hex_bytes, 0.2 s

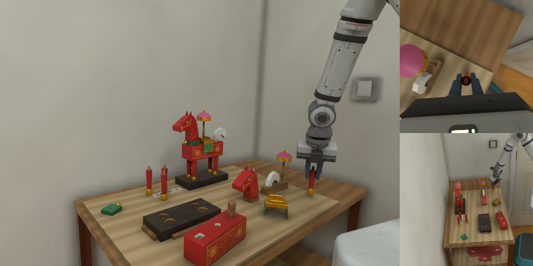R 379 271 799, 11 95 31, 94 0 -34, 20. Camera 1177, 0 17 99, 100 -2 0

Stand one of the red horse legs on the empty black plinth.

7557E46998327FE768D4C
